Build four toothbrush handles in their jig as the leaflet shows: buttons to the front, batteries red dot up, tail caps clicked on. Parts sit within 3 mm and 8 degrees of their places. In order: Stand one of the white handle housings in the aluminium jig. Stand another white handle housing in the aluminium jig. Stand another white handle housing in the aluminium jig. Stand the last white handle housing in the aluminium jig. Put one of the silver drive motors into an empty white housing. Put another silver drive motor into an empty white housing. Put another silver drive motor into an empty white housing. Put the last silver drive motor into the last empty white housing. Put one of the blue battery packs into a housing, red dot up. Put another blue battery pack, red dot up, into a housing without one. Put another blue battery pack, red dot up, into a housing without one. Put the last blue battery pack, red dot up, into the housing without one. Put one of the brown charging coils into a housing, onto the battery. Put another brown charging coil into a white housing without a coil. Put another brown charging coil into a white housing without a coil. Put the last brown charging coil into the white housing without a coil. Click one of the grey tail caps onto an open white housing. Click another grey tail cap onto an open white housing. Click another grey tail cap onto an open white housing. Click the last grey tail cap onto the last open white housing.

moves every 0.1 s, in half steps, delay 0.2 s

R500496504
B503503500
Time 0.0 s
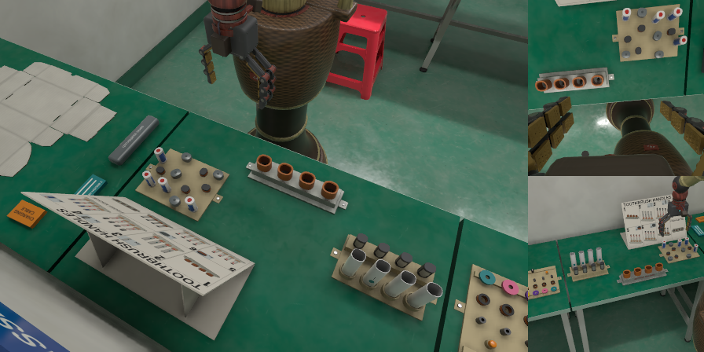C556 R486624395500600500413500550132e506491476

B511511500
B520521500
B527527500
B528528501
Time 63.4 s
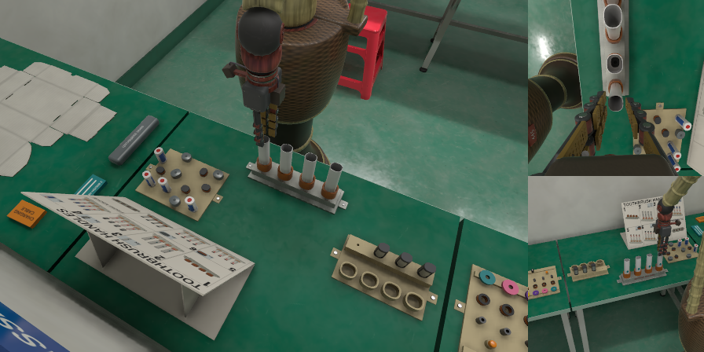C556 R500651387500600499456499410032e512498449

R502476500
R514464488
R530462474
R551468453
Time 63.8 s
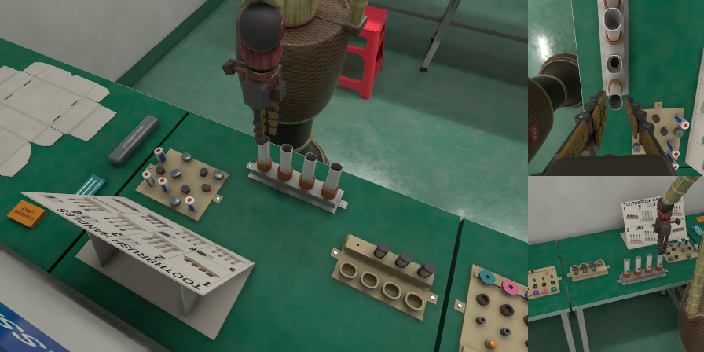C556 R501648386500600499456499410032e512497451

R569480437
R579492427
R581500425500500500500
R581506427
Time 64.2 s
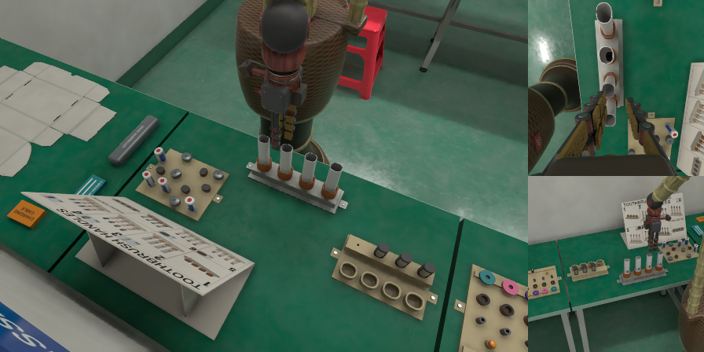C556 R512643376500600499456499410032e516497449

R581510427
R579512427
R579514425
R581516425
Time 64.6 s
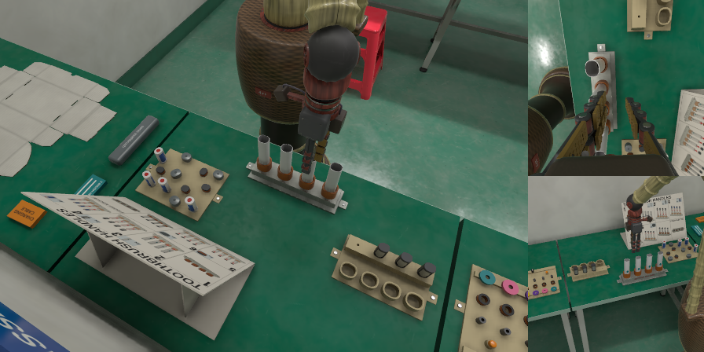C556 R529645360499600500455500410032e524503437

R581516425
R581518427
R579518427
R577524429
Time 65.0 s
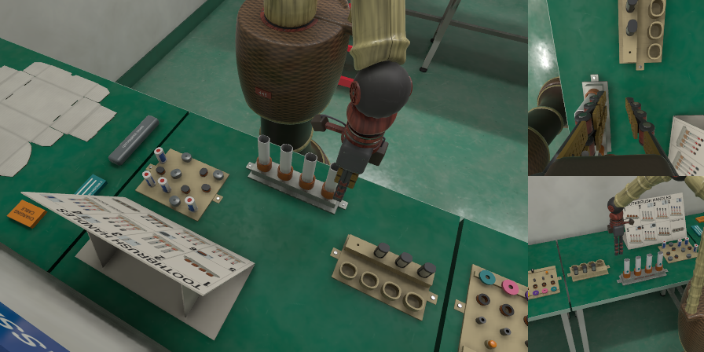C556 R546649344499600500455500410032e532511425

R577530429
R571538435
R561544445
R541550463
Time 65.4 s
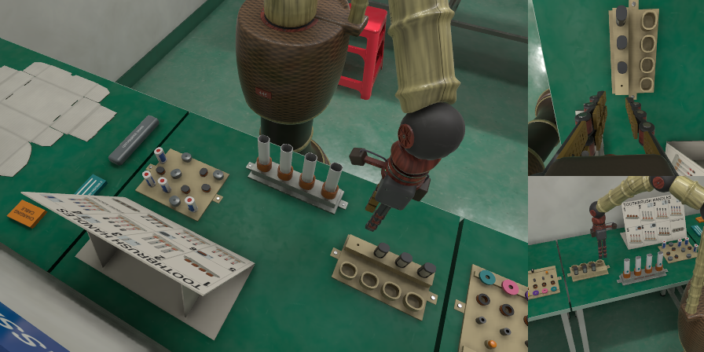C556 R563655329499600500456500410032e540523414

R522548480498502498500
R506536494
R500520500
R498506502
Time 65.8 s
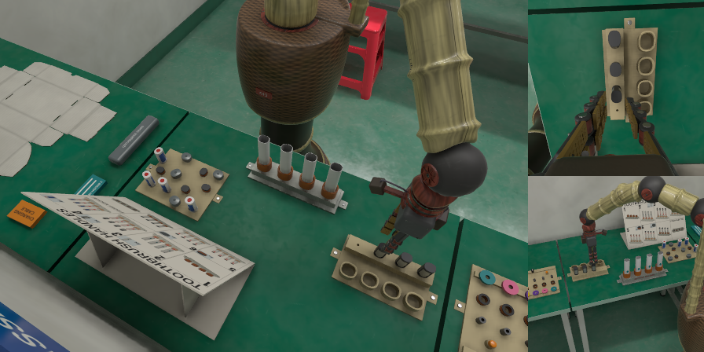C556 R571665321499600501455500411032e546536406

hold
hold
R498504504
R498512504
R498520504
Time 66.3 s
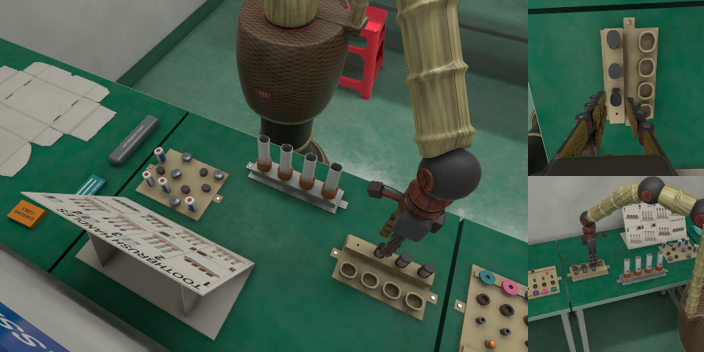C556 R571667321500600500455500411032e546538405

R498522502
R498520504
R500510502
R500502502
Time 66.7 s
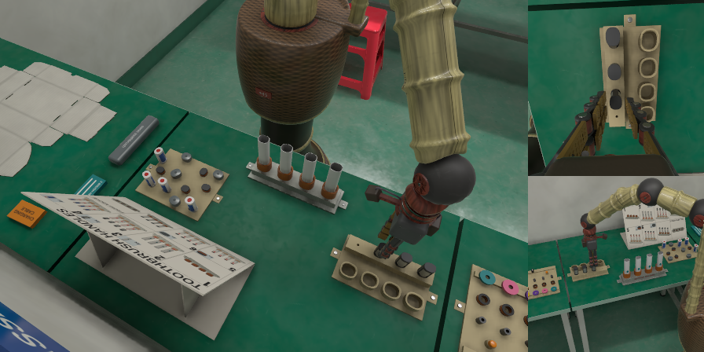C556 R570671321500600500455500411032e547540404

hold
hold
R500494502500498500477
hold
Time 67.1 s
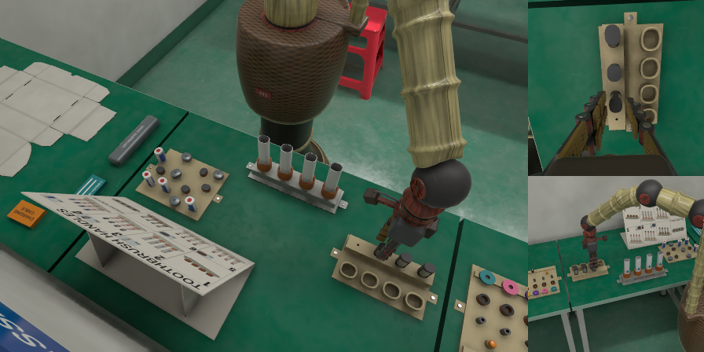C556 R570674321500600500455500411032e547542403

R500496502500500500500
R498496504
R498496504
hold
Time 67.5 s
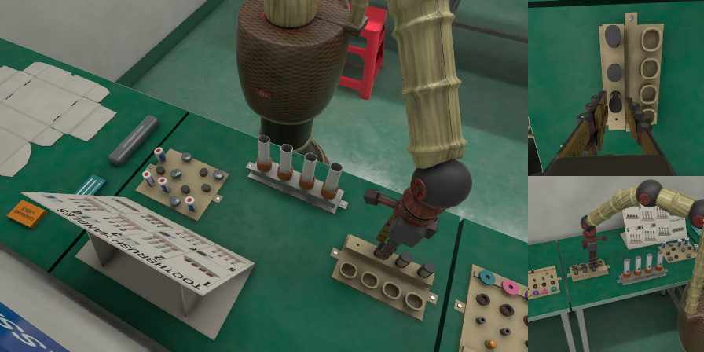C556 R571673321500600500455500411024e547542403

hold
hold
hold
hold
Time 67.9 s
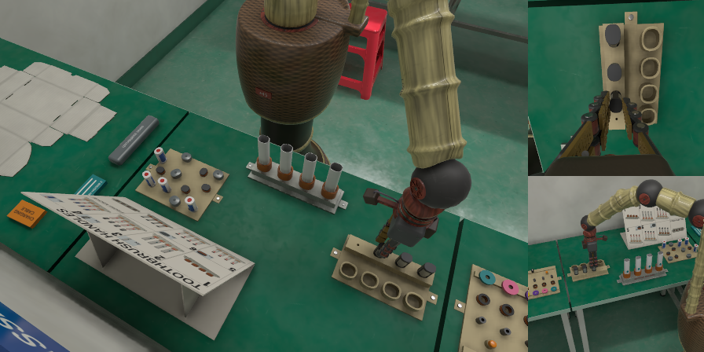C556 R570673321500600500455500411020e547542403

R500486502
R500474502
R500454504
R496438508
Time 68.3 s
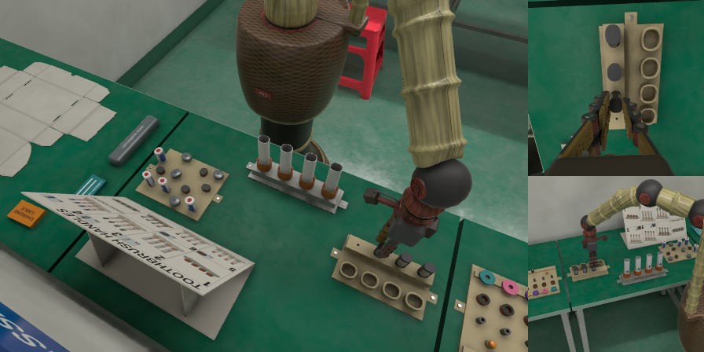C556 R570672321500600500455500411019e547541404

R486426518
R472424532
R453426549
R441430561
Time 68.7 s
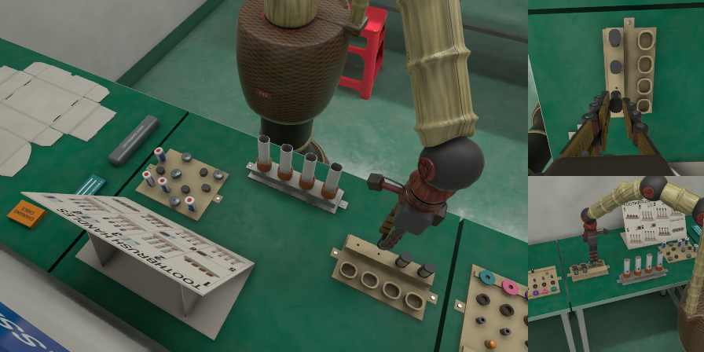C556 R569660323500600499455500411019e545534407

R435438569
R433444573
R431450575
R431452575502498502500
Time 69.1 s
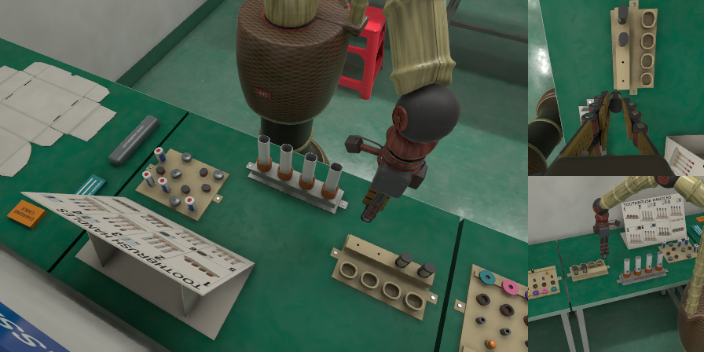C556 R557648335500600499455499411019e538518418

R429454577
R429454577
R427458579
R427460577
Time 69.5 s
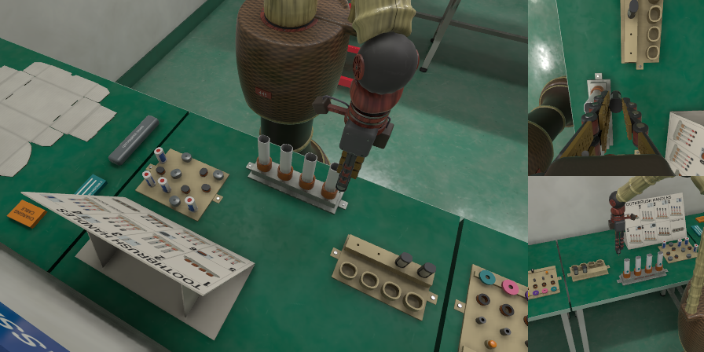C556 R543638350500600499456499410019e531506432

R427462579
R427468579
R431478575
R437490567502498500500
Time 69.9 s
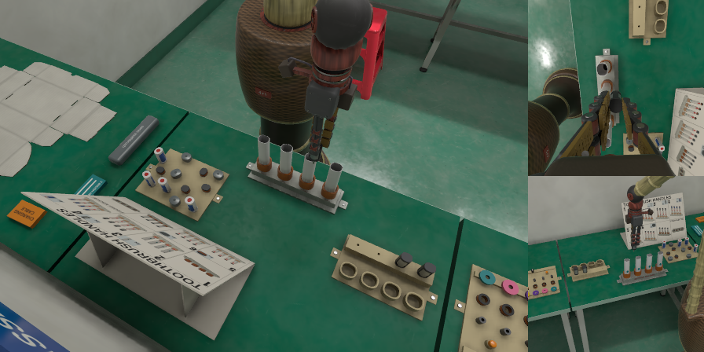C556 R528631366500600499456499410019e524497446

R451506551
R465524538
R482540522
R492546510
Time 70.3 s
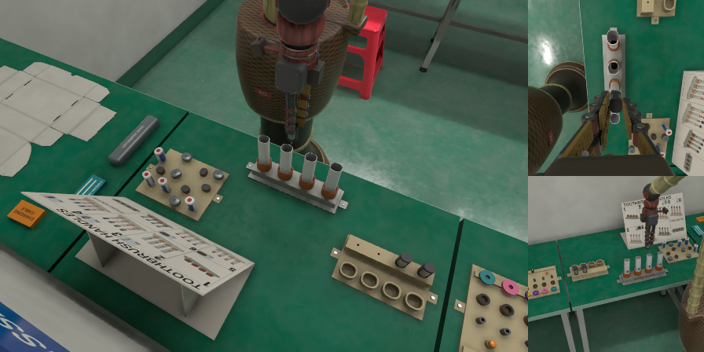C556 R516632378501600500457500410019e518492456

R498536504
R498522504
hold
hold
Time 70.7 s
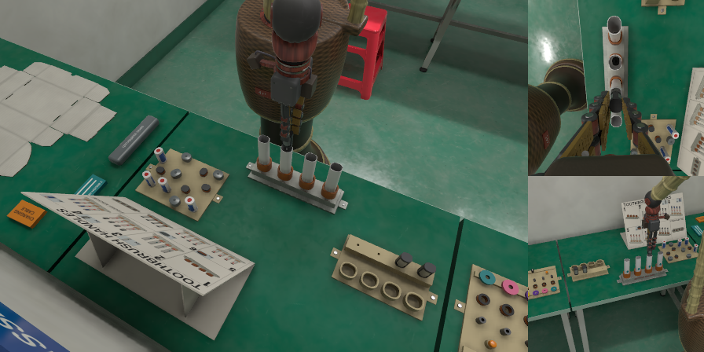C556 R515639379500600500457500410019e518495452

R500496502
hold
hold
hold
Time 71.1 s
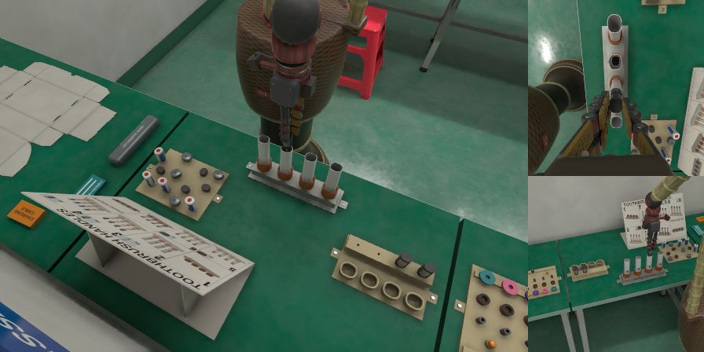C556 R515640379500600500457500410019e518495452

hold
R500500502
R500504502500502500500
R500506502
R500504502
